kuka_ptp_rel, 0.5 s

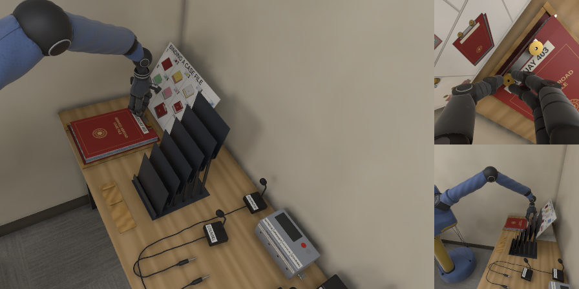R joints -48 136 1 74 -40 42 -42, 777 -785 60, -1 1 -100, -92 39 1, 11, tips 0 -17 176, 15 18 177, -15 15 176. Torso joints 576. Base. Camera -248 -946 1014, 67 -13 -73, -1 -98 18

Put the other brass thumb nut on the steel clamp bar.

PTP_REL {A1 0.53, A2 6.74, A3 -12.79, A4 2.74, A5 19.35, A6 3.08, A7 -45.08}
GRIP(0.6)
SET_thumb({thumb_x 0.0, thumb_y 1.1, thumb_z -0.7})
SET_index({index_x 0.0, index_y -0.9, index_z -0.3})
SET_middle({middle_x 0.0, middle_y 1.9, middle_z 1.2})
